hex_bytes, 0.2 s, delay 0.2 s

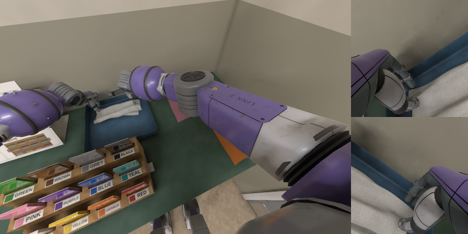R -240 489 466, -1 100 1, -40 -1 91, 33, tips 15 23 124, 21 70 125, 4 71 125, -13 71 122. L -424 491 409, -1 100 1, 41 1 -91, 19, tips 15 -30 124, 21 -64 125, 4 -64 125, -13 -65 122. Base. Head -15 55. Camera 541, 0 82 57, 100 0 0

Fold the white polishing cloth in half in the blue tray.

8017FE84E80C8027FFA8A8008008008008008008008008008008008007FE7FB838800800800CDC800800800800800800800800800800800800800800800800800
